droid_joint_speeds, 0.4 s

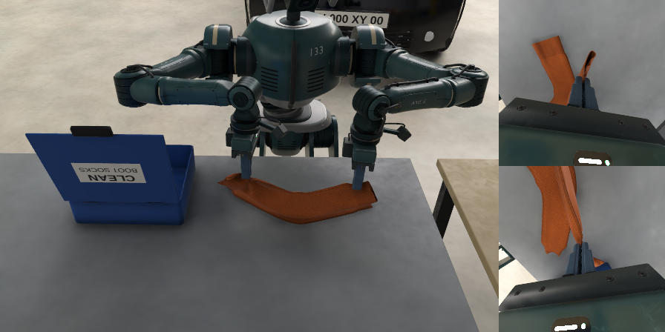R joints 97 36 -84 108 -85 97 -9, 430 -119 132, 6 -1 -100, 99 -15 6, 3. L joints 98 38 -87 100 96 -95 -35, 467 143 133, 4 -2 -100, 99 -14 5, 3. Torso joints 308. Base. Camera 1330 -73 831, -80 -3 -60, -3 100 -1

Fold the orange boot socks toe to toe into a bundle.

[-0.15, 0.10, -0.14, 0.65, -0.38, -0.19, 0.55, 1.00, -0.12, 0.31, -0.14, 0.72, -0.32, 0.31, 0.35, 1.00, -0.003, 0.000, 0.000, 0.000]
